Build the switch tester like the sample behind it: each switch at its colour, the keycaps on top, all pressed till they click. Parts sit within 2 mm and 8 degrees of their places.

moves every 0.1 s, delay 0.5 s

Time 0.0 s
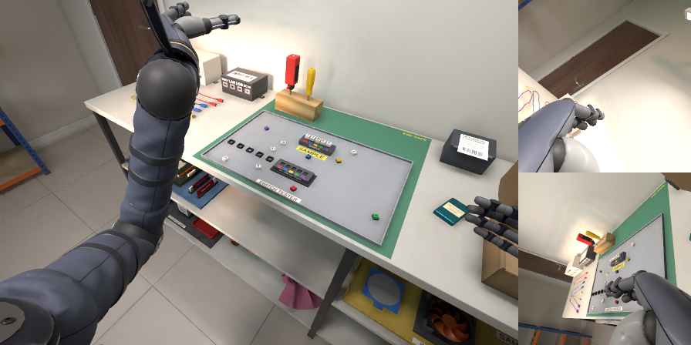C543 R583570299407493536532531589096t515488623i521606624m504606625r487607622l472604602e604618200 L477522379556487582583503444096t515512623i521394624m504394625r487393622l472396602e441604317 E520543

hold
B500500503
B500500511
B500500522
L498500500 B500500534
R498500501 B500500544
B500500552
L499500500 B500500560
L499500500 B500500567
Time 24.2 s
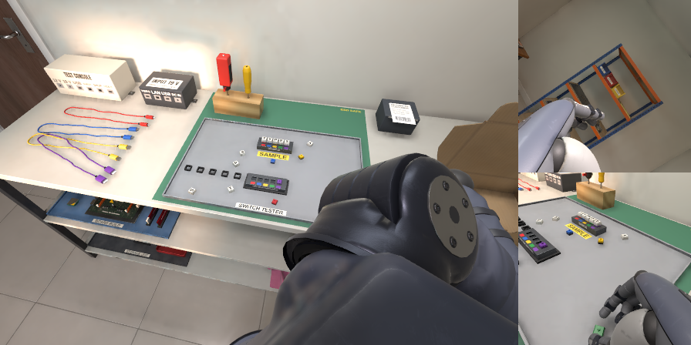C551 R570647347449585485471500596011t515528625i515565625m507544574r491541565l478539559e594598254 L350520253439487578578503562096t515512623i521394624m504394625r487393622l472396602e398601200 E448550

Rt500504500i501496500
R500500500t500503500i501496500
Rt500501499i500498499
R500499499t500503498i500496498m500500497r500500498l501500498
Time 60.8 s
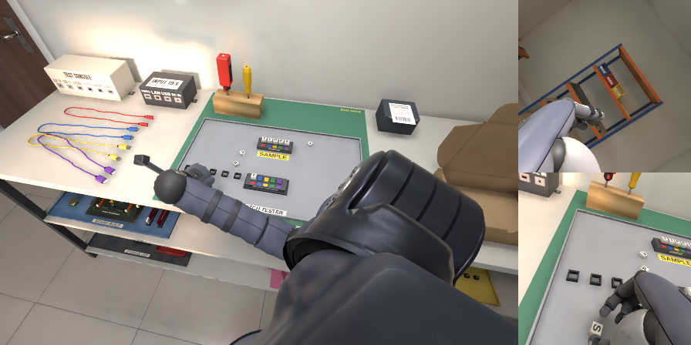C551 R450648359470594516548500588013t515527624i515567625m506543574r490540566l479539560e525629303 L350520253439487578578503562096t515512623i521394624m504394625r487393622l472396602e398601200 E448550

R500502500t500504500i500495500
Rt500504500i501494500
Rt500503500i501493499
Rt500503500i501492499
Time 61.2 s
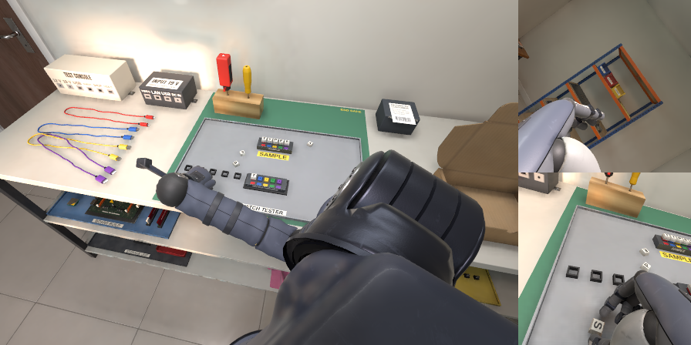C551 R450651359470594516548500588013t515527624i515567625m506543574r490540566l479539560e525629302 L350520253439487578578503562096t515512623i521394624m504394625r487393622l472396602e398601200 E448550

R499501499t500504500i501493499
R499495499t500502499i501495498m500500499r500501499l500500499
R500489500t500504499i501494498m500500497r500500498l500500497e499498506
R506480504i500496498r500500497
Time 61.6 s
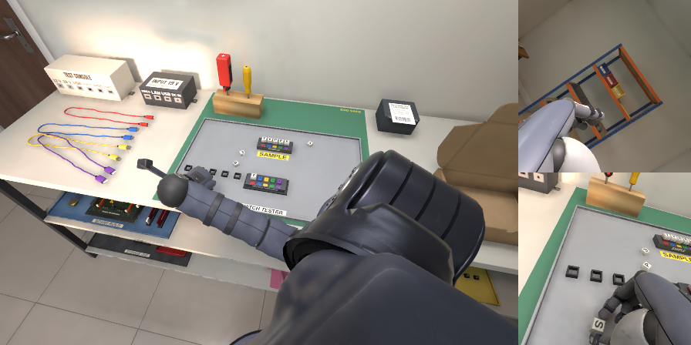C551 R450651359470594517548500588006t515532624i515563626m506544574r490540566l479539560e526629302 L350520253439487578578503562096t515512623i521394624m504394625r487393622l472396602e398601200 E448550

R512476508500499500500i500497499m500500497r500500497l501500497
R517481512500495500500m500500497l501501498
R521490515500490500500m500500497r500501498
R521495515500485500500
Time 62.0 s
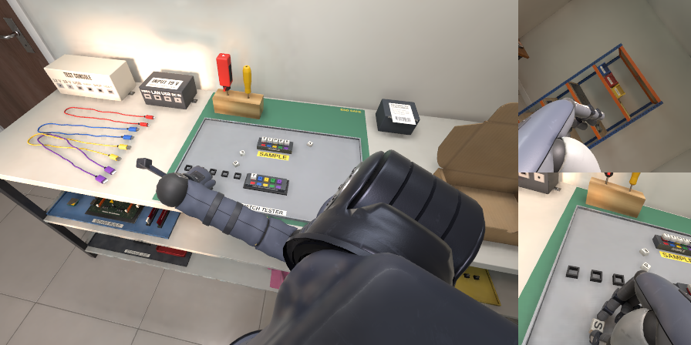C551 R450650359470594516548500588005t515532625i516559626m506544574r490540566l478539559e525629302 L350520253439487578578503562096t515512623i521394624m504394625r487393622l472396602e398601200 E448550

R519497514500483500500
R520498514500482500500
R521498515500482500500e541487514
R522498516500482500500e542483515
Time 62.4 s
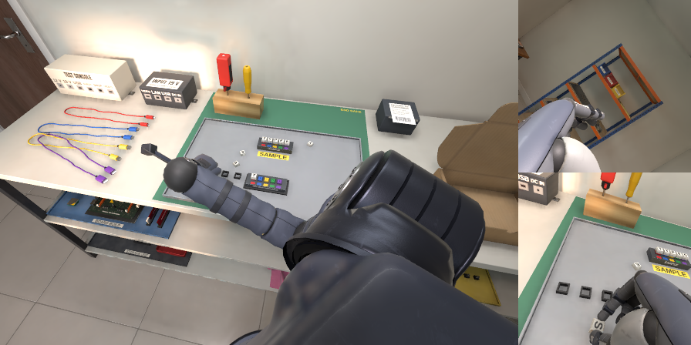C551 R456642363469594515543500590004t515532625i516559625m506544570r490540562l479540556e529628306 L350520253439487578578503562096t515512623i521394624m504394625r487393622l472396602e398601200 E448550

R524499517500482500500
R525500518500482501500
R525500518500483501500
R524500517500483500500
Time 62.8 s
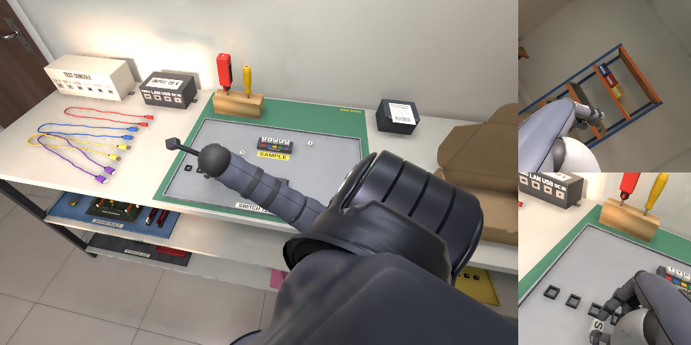C551 R464641369467594506519500598004t515532625i516559625m506544569r491541561l479540555e544625311 L350520253439487578578503562096t515512623i521394624m504394625r487393622l472396602e398601200 E448550

R522501516500482500500
R520502515500482500500
R518502514500482500500
R517502512500483500500
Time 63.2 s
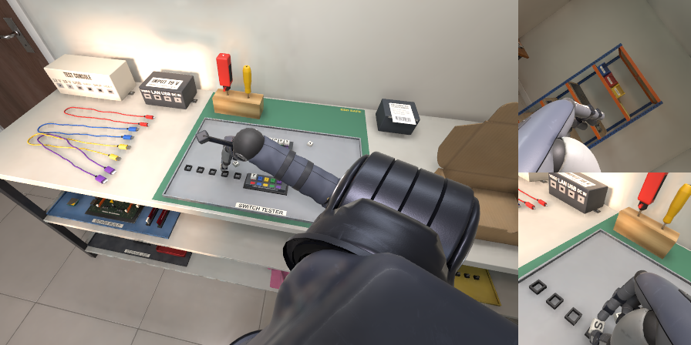C551 R475640376466594497491500600004t515532625i516559625m506544569r491541561l479540555e561617317 L350520253439487578578503562096t515512623i521394624m504394625r487393622l472396602e398601200 E448550

R516503512500484500500
R519510514500490500500
R521517514
R514520508
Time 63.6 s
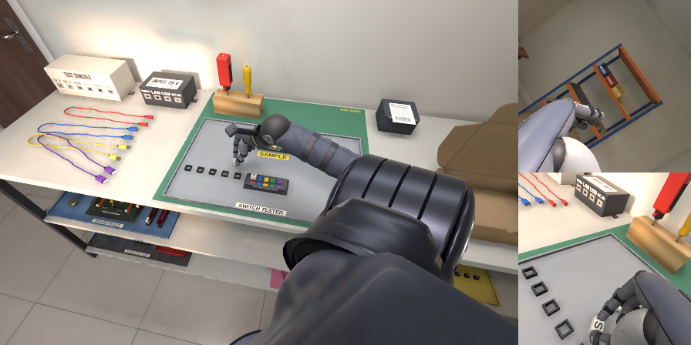C551 R484641383468594488465500594004t515532625i516559625m506544569r491541561l479540555e575605321 L350520253439487578578503562096t515512623i521394624m504394625r487393622l472396602e398601200 E448550

R505517503
R500513500
R499508499500500500500t500504499i500498500
R499504499t500501500i500499500
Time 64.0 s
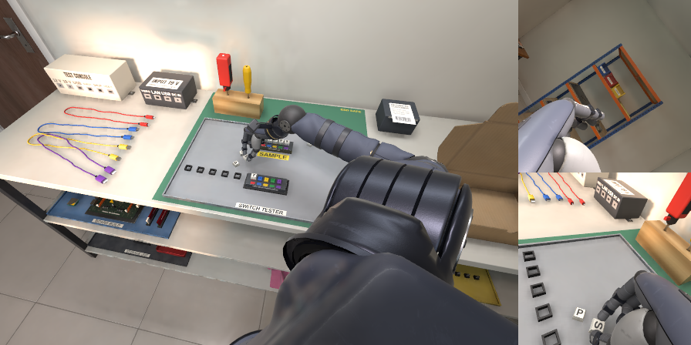C551 R492644388471594482448500586004t515532625i516559625m506544569r491541561l479540555e581596325 L350520253439487578578503562096t515512623i521394624m504394625r487393622l472396602e398601200 E448550

R500502500t500499500i500501500
Rt500497500i500502499
Rt500496500i500503500
R500500500t500495500i500504500
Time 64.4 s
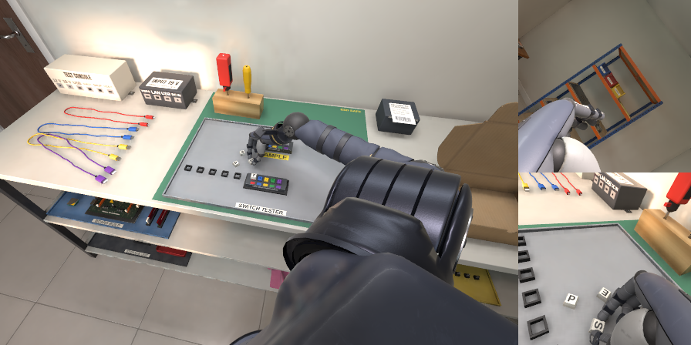C551 R495651390471594482448500586004t515532625i516560625m506544569r491541561l479540555e580598324 L350520253439487578578503562096t515512623i521394624m504394625r487393622l472396602e398601200 E448550

R500498500500501500500t499494500i499504500m500500502r500500501l500500501
R501494499500504501500t499494500i499504500m500499503r500500502l500500502
R501491499500509502500t500498500m500499503r500499503
R501494498501518503500t500501500i500501500m500500502r499500502l500500502
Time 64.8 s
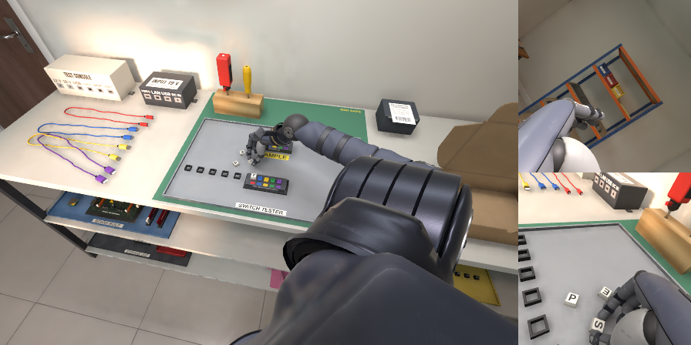C551 R494651390471594482448500586006t516532624i516562625m506544568r491541561l479540555e580598324 L350520253439487578578503562096t515512623i521394624m504394625r487393622l472396602e398601200 E448550

R501498497501526504500m500500502r499500502
R501499497501530504500m500500502r500500502l500499501
R500499498502531504500l500499501
R500499498502531505500
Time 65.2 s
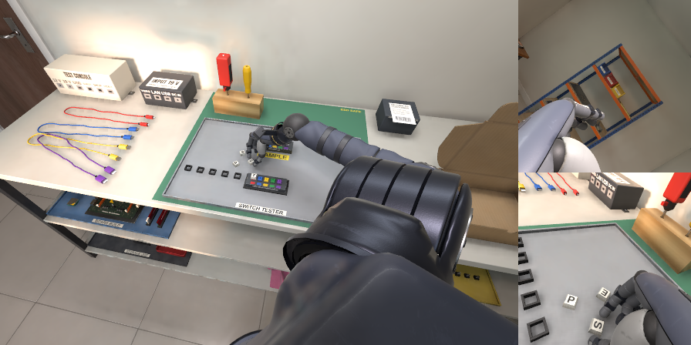C551 R495650390469594483452500588014t515525624i515566625m507543571r491541563l479540557e581598323 L350520253439487578578503562096t515512623i521394624m504394625r487393622l472396602e398601200 E448550

R499499497501531505500
R499499497501531504500l500500501
R499500497501530504500
R499501497501530504500e456520480
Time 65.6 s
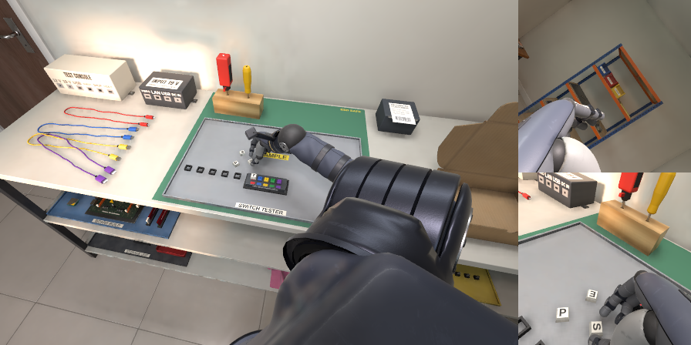C551 R495648390461592499489497599013t515527624i515567625m507543573r490540566l479540559e577609313 L350519253439487578578503562096t515512623i521394624m504394625r487393622l472396602e398601200 E448550

R498500497502531504500
R497500497502530504500e462509493
R497500497501528504500e477502507
R499500499500523503500e487499513
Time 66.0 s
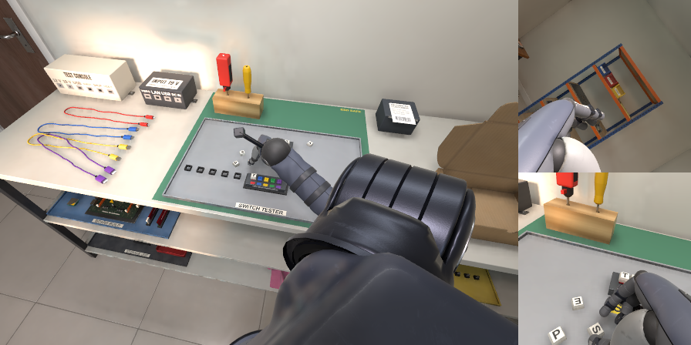C551 R495648389458589520535496593013t515527624i515567625m507543574r490540566l478539559e562624299 L350520253439487578578503562096t515512623i521394624m504394625r487393622l472396602e398601200 E448550

R500500500500517503500
R499500500500509502500
R499500499
R500500499500500499500
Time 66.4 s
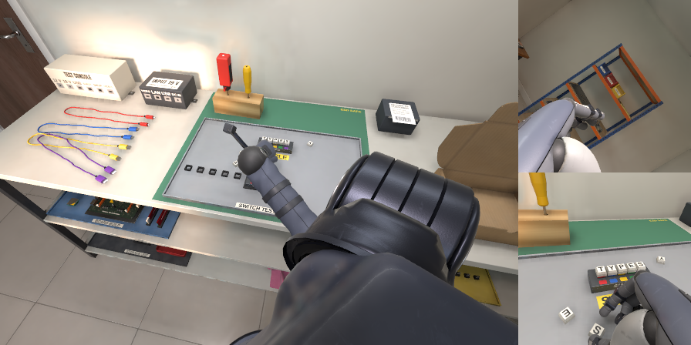C551 R495648389466585539573498569013t515527624i515567625m507543574r490540566l478539560e544631292 L350520253439487578578503562096t515512623i521394624m504394625r487393622l472396602e398601200 E448550

hold
hold
R500505500
R499509500
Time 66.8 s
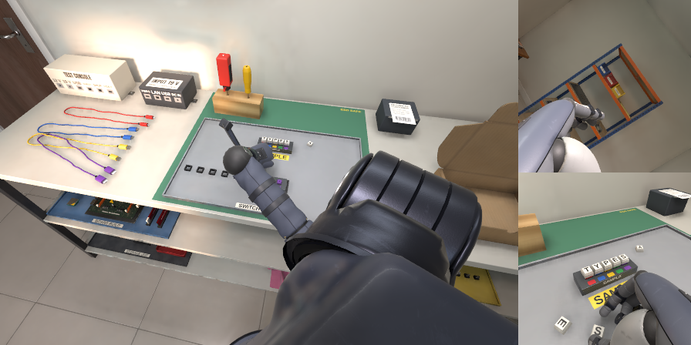C551 R495648389472584546586501552013t515527624i515567625m507543574r490540566l478539560e538631295 L350520253439487578578503562096t515512623i521394624m504394625r487393622l472396602e398601200 E448550

R499510499
R500507500t500504500i500496500e504500500
R500504500t500505500i500495500
R500503500i500495500
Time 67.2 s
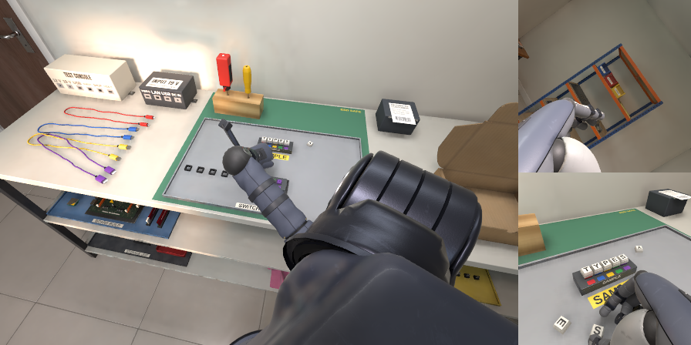C551 R495648389472584546586500552013t515527624i515567625m507543574r490540566l478539560e538631295 L350520253439487578578503562096t515512623i521394624m504394625r487393622l472396602e398601200 E448550

R501503501500500500500t500505500i501495500
R501502501t500506500i501495500
Ri500494500
R501501502t499508499i500494500
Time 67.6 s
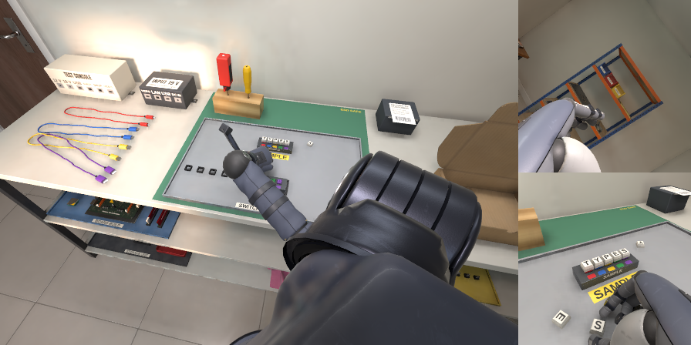C551 R494651389472584547586500552011t515528624i515565626m507543574r490540566l478539560e538631294 L350520253439487578578503562096t515512623i521394624m504394625r487393622l472396602e398601200 E448550

R501496501t499506498i500497499
R501488500t499508497i501495497m500501498r500500497l501500498
R504478496t500506498m500500497
R509473491500499500500m500500497r500500497l501500497
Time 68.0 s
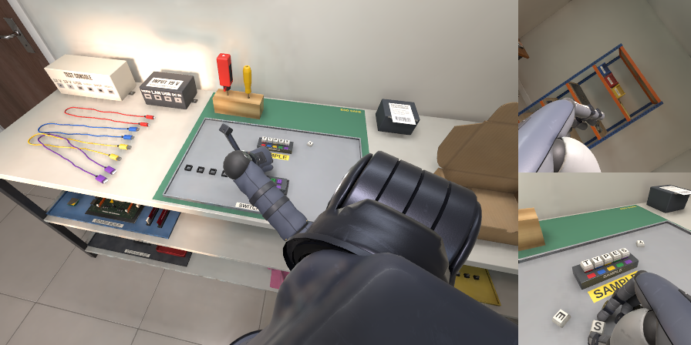C551 R494651388472584547585500552006t516530625i516559626m507543574r490540566l478539560e539631294 L350520253439487578578503562096t515512623i521394624m504394625r487393622l472396602e398601201 E448550

R513480488500492500500i501495499m500500497r500500497
R514490488500486500500t501506499l500500498e536496492
R515496488500483500500
R515497488500481500500
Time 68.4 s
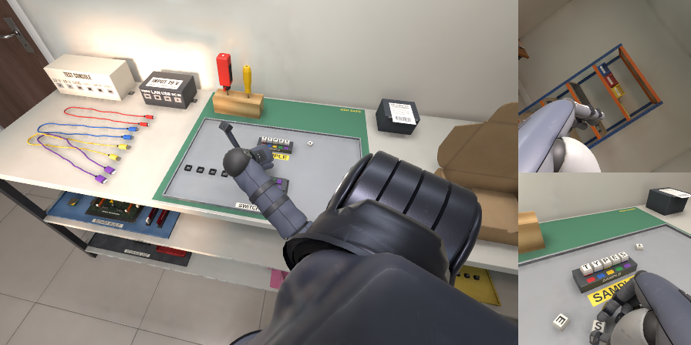C551 R495648388472584546586500552004t515532625i516558625m507544573r490540565l479539559e539631294 L350520253439487578578503562096t515512623i521394624m504394625r487393622l472396602e398601200 E448550

R516498485500481500500
R517499484500482500500
R518499484500482500500m500500499r499501499l500501499
R517500484500481501500e548474486
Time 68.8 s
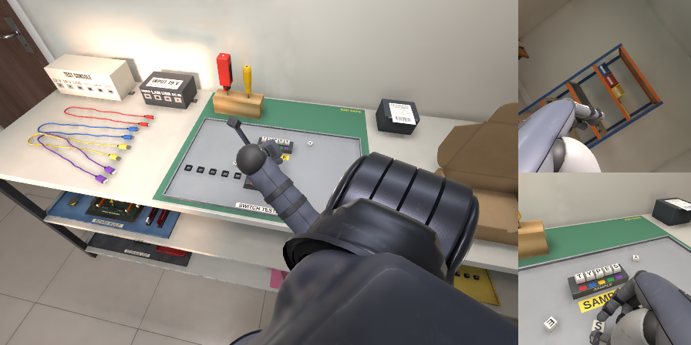C551 R500641383466584542577500563004t515532625i516558626m507544569r490540561l479539556e547630292 L350520253439487578578503562096t515512623i521394624m504394625r487393622l472396602e398601200 E448550

R516500486500481501500e546470490
R515500488500482500500e541469493
R514501488500485500500e534470493
R512502488500488500500
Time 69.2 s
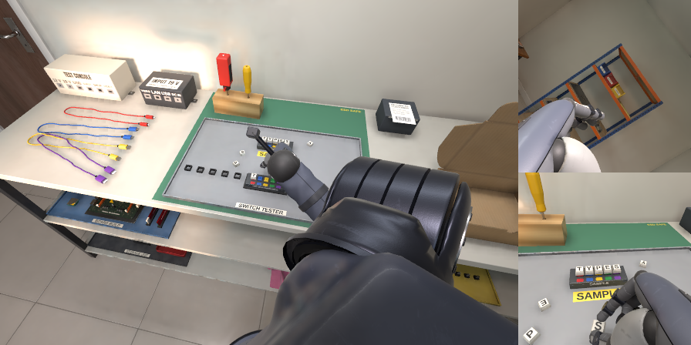C551 R507640376456584531557500582004t515532625i516559626m507544569r490540561l479539556e566625286 L350519253439487578578503562096t515512623i521394624m504394625r487393622l472396602e398601200 E448550

R510506490500493500500
R507510493
R504507496
hold
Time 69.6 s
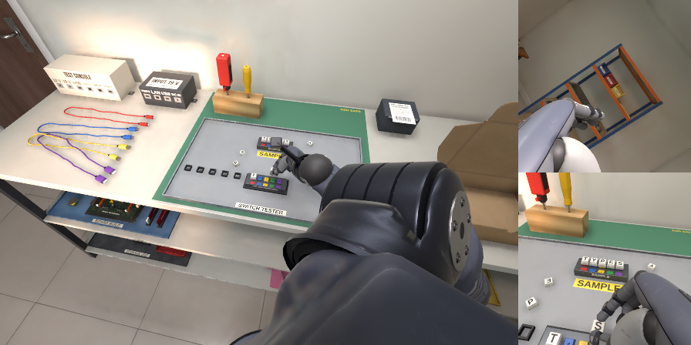C551 R513640370449584517532500595004t515532625i516559626m507544568r490541560l478540555e585613281 L350519253439487578578503562096t515512623i521394624m504394625r487393622l472396602e398601200 E448550

hold
hold
R500503500500505500500
R500505500500508500500
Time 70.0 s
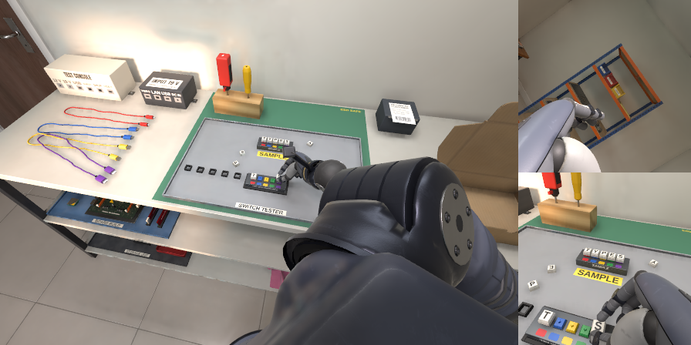C551 R517643366447584513524500597004t515532625i516559626m507544568r490541560l478540555e593605277 L350519253439487578578503562096t515512623i521394624m504394625r487393622l472396602e398601200 E448550

R499505499500506500500
R499504499
R501503500
hold
hold
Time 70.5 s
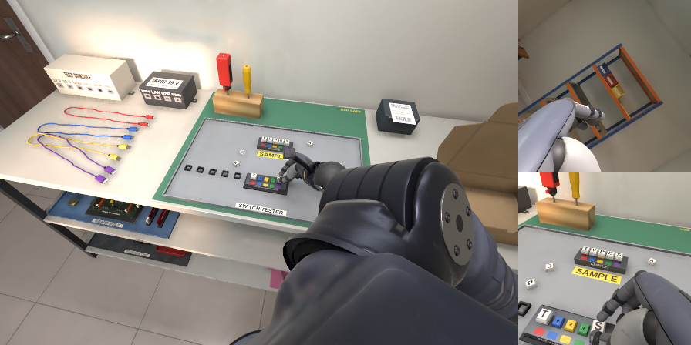C551 R517643365448584514527500596004t515532625i516559626m507544568r490541560l478540555e591607275 L350519253439487578578503562096t515512623i521394624m504394625r487393622l472396602e398601200 E448550

hold
R500503500501496499500t502508498i501493498
R501505500503492499500t502517495i502484494
R502507499504490499500t503527489i504474488m500500499r500501499
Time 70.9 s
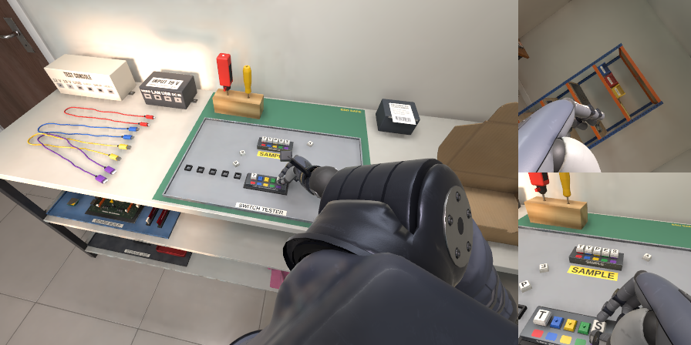C551 R517645365448584517532500595004t515532625i516558626m507544568r490541560l478540555e589610273 L350520253439487578578503562096t515512623i521394624m504394625r487393622l472396602e398601200 E448550

R502510498505490498500t503535483i507467481m500500497r500501498l500500498
R501513498505491498500r500501497l500501498
R501515498504492497500t500533485m500500497l500501498
R501516498504493497500t499533484i506467482r500501498l500501498
